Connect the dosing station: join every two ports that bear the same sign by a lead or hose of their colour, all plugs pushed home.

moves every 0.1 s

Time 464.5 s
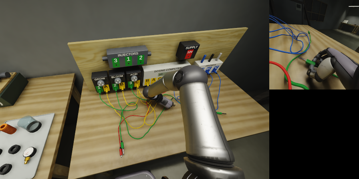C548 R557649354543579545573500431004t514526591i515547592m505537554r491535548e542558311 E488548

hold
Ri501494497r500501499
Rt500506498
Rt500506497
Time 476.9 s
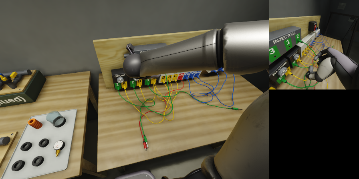C548 R516583349483579559598507520013t514521590i514558592m505536562r491534555e554517278 E488548

hold
hold
R494509503505494497500t500499500i500501500
R488519507511488494500
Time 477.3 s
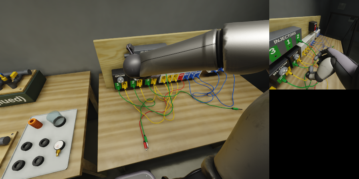C548 R516583349483579559598507520013t514521590i514558592m505536562r491534555e553517278 E488548

R482531510518480491500
R479537511523475491500
R479539508524471494500
R481539503524468497500e489521530
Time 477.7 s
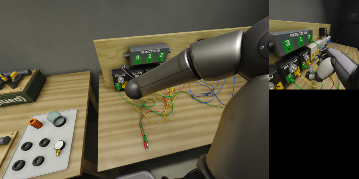C548 R509594354473565571589488544014t514521590i514558592m505536562r491534555e545519284 E488548

R485535497522465502500
R488531492519464505500
R492526486515462509500
R495523480511461510500
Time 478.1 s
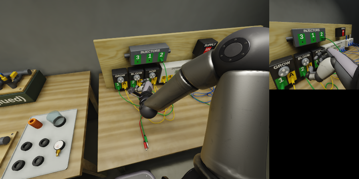C548 R504605352442547567566478572014t514521590i514558592m505536562r491534555e548528294 E488548

R498520476506460510500
R501517473503460509500e538519502
R502515472499459507500e534512496
R504513471497459504500e527508494
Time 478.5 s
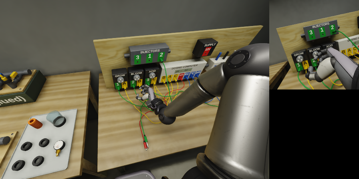C548 R503611343413535536530480593014t514520590i514558592m505536562r491534555e561535296 E488548

R504512471495459500500e518503494
R505511472495459497500e507500497
R505512474495459494500
R505512476495459492500
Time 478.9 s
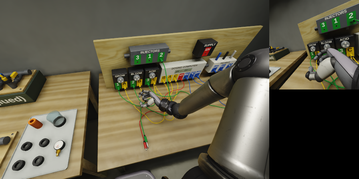C548 R505615333407537491484485598014t514520590i514558592m505536562r491534555e565536294 E488548

R504512477497460490500
R503511478499460488500
R502511480502460488500
R502511481504461488500
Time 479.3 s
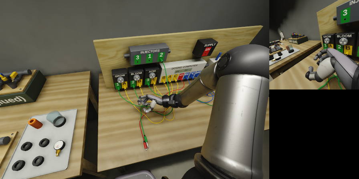C548 R507619325423545455445491583014t514520590i514558592m505536562r491534555e556536298 E488548

R501511483506461489500
R500511483508461489500
R499511485510461490500
R499512485512462492500e469506507
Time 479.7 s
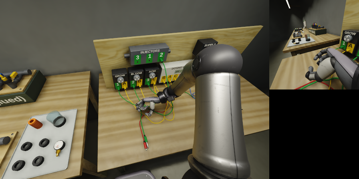C548 R509624318462559429411496545014t514520590i514558592m505536562r491534555e544538302 E488548

R499513486513462493500e472505505
R500514486514463495500
R500516485514463497500
R500519483514465498500
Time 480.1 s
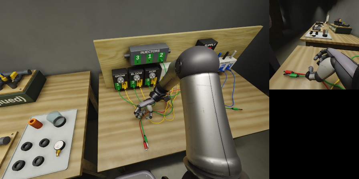C548 R510629314493571429400498508014t514520590i514558592m505536562r491534555e535540304 E488548

R501525482511473499500
R502528482507483500500
R502522487
hold
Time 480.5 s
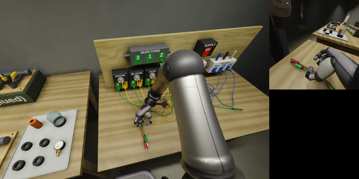C548 R512638308514578440403500477014t514520590i514558592m505536562r491534555e529543305 E488548

hold
R499500499
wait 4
R500500500
hold
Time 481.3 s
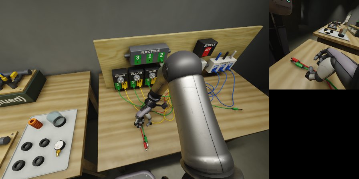C548 R512639308514579440403500477014t514520590i514558592m505536562r491534555e529543305 E488548

hold
R500499499
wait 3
R503506489501499500500e504500500
R506512478501498500500e505501501
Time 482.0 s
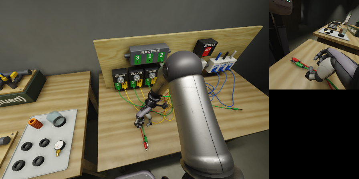C548 R512640307514579440403500477014t514520590i514558592m505536562r491534555e529543305 E488548

R508517471e506503502
R508518472500498499500e504505503
R506518479
R504517486
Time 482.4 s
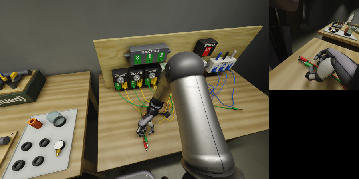C548 R515646299516579441403500474014t514520590i514558592m505536562r491534555e531545306 E488548

R501514492500500500500
R500510496
R500507498
R501506500
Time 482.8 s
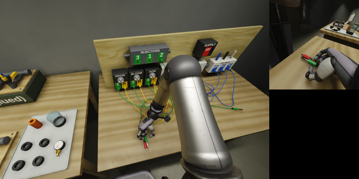C548 R516650297516579441403500474014t514520590i514558592m505536562r491534555e531548307 E488548

R501505500
R502504500
hold
R501501500
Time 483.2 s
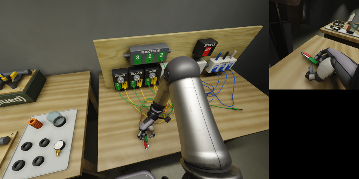C548 R516651297516579441403500474014t514520590i514558592m505536562r491534556e532549308 E488548

hold
Rt500505500i500495500
hold
Ri500495500
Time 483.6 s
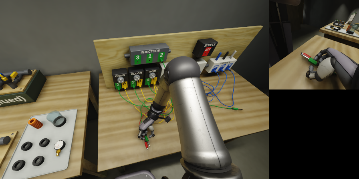C548 R516651297516579441403500474009t514524590i514555592m505536562r491534556e532549308 E488548

Ri500501500
Ri500501500
Rt500502500
Rt501502500
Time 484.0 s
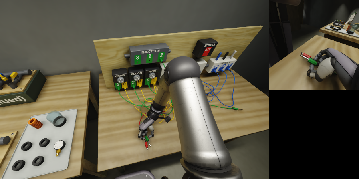C548 R516651297516579441403500474007t514526590i515555592m505536562r491534556e532549308 E488548

Rt501503500
hold
Rt500502500
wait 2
Rt500502500
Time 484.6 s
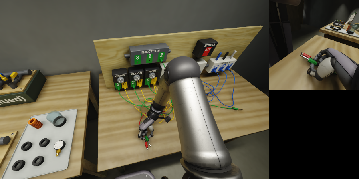C548 R516651297516579441403500474004t515529590i515555592m505536562r491534556e532549308 E488548

hold
Rt500502500
Rt500502500
Rt500497500
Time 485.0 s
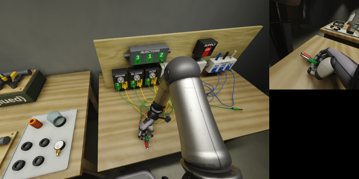C548 R516651297516579441403500474002t515531591i515556592m505536562r491534556e532549308 E488548

Rt500501498i501496498r500500499
Rt500505496i501492497m500500498r500500497
Rt501509495i502491496m500500497
Ri501492497
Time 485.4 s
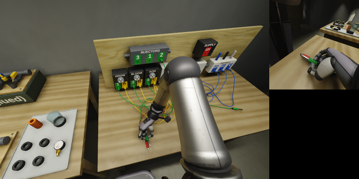C548 R516651297516579441403500474001t515531589i515553590m505536559r491534553e532549308 E488548

Rm500500497r500500498
R500499500t501507497r500500498
R500497500t501508497m500500497r500500498
R500495499t501508496r501500498
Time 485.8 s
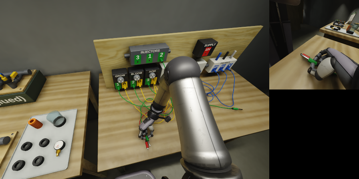C548 R516651297516579441403500474000t515531590i515553591m505536556r491534551e531549308 E488548

R500494499m500500497r500501498
R499494499
Ri502492497m500501498r500501498
hold
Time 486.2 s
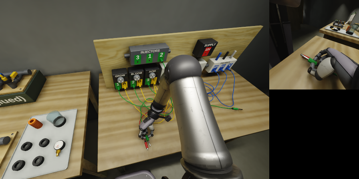C548 R516649297516579441403500474001t515531590i515553591m505537554r491535549e531547307 E488548

hold
Rm500501499r500501498
hold
R500497499t501511495i501489495r500500499
R500489499t502518489i502483490m500500501r500500501
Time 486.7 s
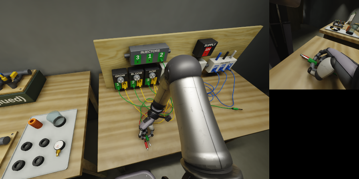C548 R516649297516579441403500474001t515531590i516553591m505538553r491536547e531547307 E488548

R500478499499500500500t503522485i503479486r500500501
R499467499497500499500t503522484i504479485
R499458501494500498500i504478484r500500499e498475486
R498449504489503497500t504522484m500500499e499475485
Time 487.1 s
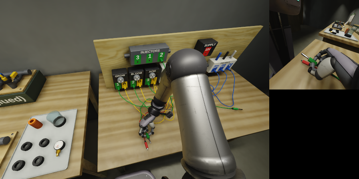C548 R516640297516577438403500474000t515532590i515552591m505538553r491536547e530540304 E488548

R498445510486508497500i505478485e502478486
R498452520485516497500e508488492
R498464530486524498500
R498477536487530500500
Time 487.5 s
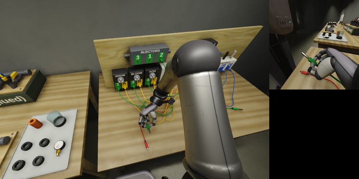C548 R516623303508566425401501489000t516532590i515552591m505538553r491536547e533535300 E488548

R498486539489533501500
R498492538491534503500
R498494536492534503500
R499494533492534505500e527506502
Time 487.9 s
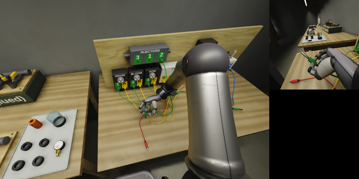C548 R514619315477556421404499528000t516532590i515552591m505538553r491536547e540538302 E488548

R500494531493534506500e528503500
R500494529494534507500e529501497
R501494527496534508500
R501494526497534508500
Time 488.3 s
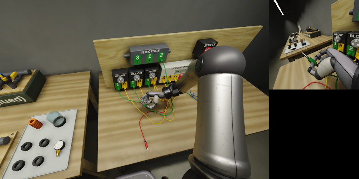C548 R513617326443547433422496563000t516532590i515552591m505538553r491536547e549539302 E488548

R501493524498534509500
R501493522499534509500
R501493520500534509500
R501493519502534509500
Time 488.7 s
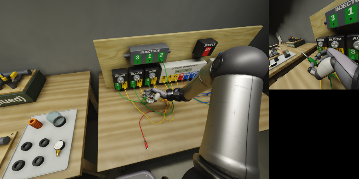C548 R513615335417539460454491588000t516532590i515552591m505538553r491536547e557537299 E488548

R501492518503534508500
R502492516504534507500
R502491515504534506500
R502491513505534505500
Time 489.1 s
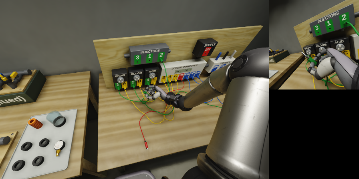C548 R513612343405531498493485599000t516532590i515552591m505538553r491536547e565536295 E488548

R502490513505535504500
R503490511505535502500
R503489510504535500500
R504488508503535498500
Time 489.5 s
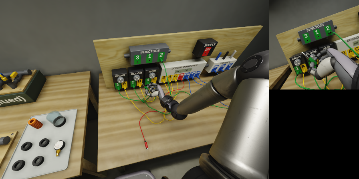C548 R514608348411527537532479592000t516532590i515552591m505538553r491536547e567536293 E488548

R504487507502535497500
R505486505500535496500
R505485504497535495500
R506483502493535494500
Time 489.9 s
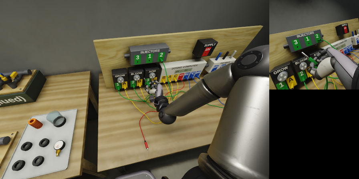C548 R516604352434530569565477572000t516532590i515552591m505538553r491536547e562534294 E488548

R507482500490534494500
R508480497486532495500
R509479495482530496500
R510477493478527498500
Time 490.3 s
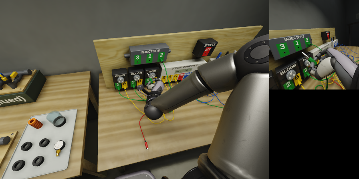C548 R520598352466544583586480546000t516532590i515552591m505538553r491536547e557527290 E488548

R511476492475524499500
R511476490472520502500
R511476490469517504500
R510478494467514505500
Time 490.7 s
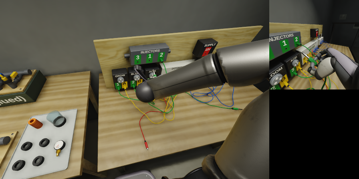C548 R525591349485568572596492527000t516532590i515552591m505538553r491536547e560521281 E488548

R509481501467510506500
R503490518470507505500
R497499533475504503500
R493507542481501501500
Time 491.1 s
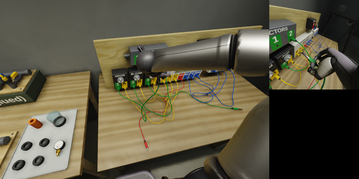C548 R527587353487588545598505518000t516532590i515552591m505538553r491536547e561522282 E488548

R491510542487500499500
R494507529493499499500
hold
R498500503
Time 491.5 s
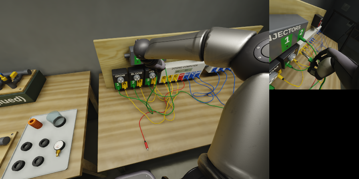C548 R525590363487593534598507517000t516532590i515552591m505538553r491536547e555527290 E488548

R499499499500500500500
R499499499t502522484
hold
hold
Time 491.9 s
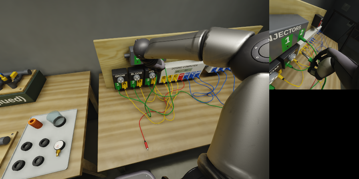C548 R525590363487593534598507517000t515532590i515552591m505538553r491536547e555527290 E488548

hold
hold
hold
R498501511494498498500
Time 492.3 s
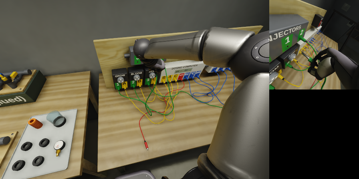C548 R525590363487593534598507517000t515532590i515552591m505538553r491536547e555527290 E488548

R496503522489495498500
R494505530488495498500
R493505529492496498500
R495502519
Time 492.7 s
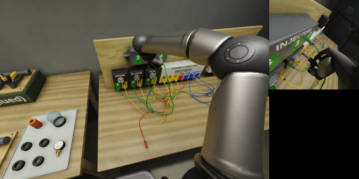C548 R524592371488597522597507521000t515532590i515552591m505538553r491536547e550532296 E488548

R497500509
hold
hold
hold
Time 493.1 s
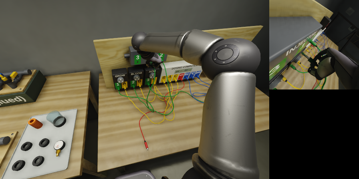C548 R523592374489597521597507522000t515532590i515552591m505538553r491536547e548533298 E488548

hold
R499499501501499501500
R498499503502499501500
R498499504502499501500
R497499505
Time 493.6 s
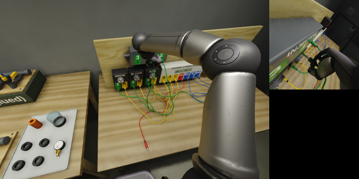C548 R523592375487597523597507523000t515532590i515552591m505538553r491536547e548533298 E488548

R498499505
R498498504
R499499502
hold
